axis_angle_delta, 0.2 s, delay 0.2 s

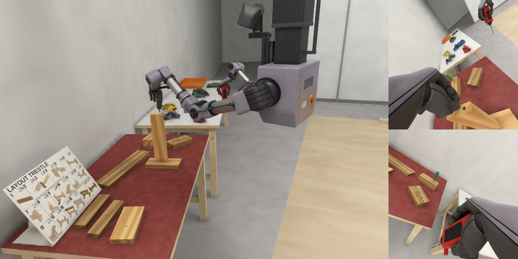R 660 -459 338, 0 0 -100, 97 26 0, 33, tips -3 21 122, 22 65 124, 5 72 125, -14 79 122, -32 67 109. L 714 147 385, 8 0 -100, -66 75 -5, 0, tips 15 -39 124, 21 -52 125, 5 -53 125, -12 -42 58, -28 -40 53. Base. Camera -457 1206 801, 61 -71 -34, -77 -63 -6

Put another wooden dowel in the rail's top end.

right position: 0.0 -0.1 0.1; rotation: -0.95 -0.29 -0.05 0.2; gripper: 1.8; thumb: 1.6 4.5 -1.6; index: -0.2 -2.1 -1.0; middle: 0.0 -1.6 -0.6; ring: 0.1 -0.6 -0.1; little: 0.0 0.0 0.0
left position: -0.1 0.1 -1.1; rotation: -0.25 0.97 -0.02 0.1; thumb: 0.0 -0.5 -0.1; index: 0.0 0.2 -0.1; middle: 0.0 0.3 -0.2; ring: 0.0 0.0 0.0; little: 0.0 0.0 0.0
base: 0.0 0.0 0.0
